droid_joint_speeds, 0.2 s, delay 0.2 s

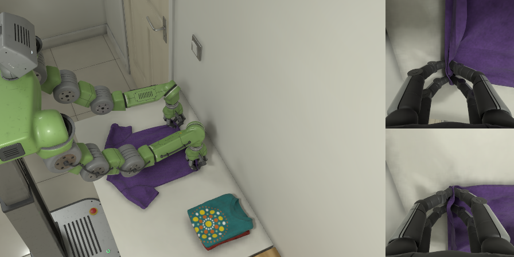R joints -7 31 12 48 147 103 -24, 632 -129 22, 9 0 -100, -100 1 -9, 0, tips 20 -1 145, 18 11 149, -18 6 148, -18 -9 147. L joints -8 38 -3 58 146 105 155, 634 125 22, 9 0 -100, -100 0 -9, 0, tips 18 3 146, 18 -13 146, -18 -8 148, -18 7 148. Torso joints 746. Base. Camera 90 -1033 1658, 30 53 -79, 90 -43 5

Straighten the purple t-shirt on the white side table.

[0.00, 0.00, 0.00, 0.00, 0.00, 0.00, 0.00, 0.72, -0.002, -0.027, 0.000, 0.000, 0.026, -0.004, 0.000, 0.027, 0.000, 0.000, -0.023, -0.001, 0.00, 0.00, 0.00, 0.00, 0.00, 0.00, 0.00, 0.72, -0.001, 0.025, -0.002, 0.000, -0.021, 0.006, 0.000, -0.024, 0.001, 0.000, 0.028, 0.000, 0.000, 0.000, 0.000, 0.00]
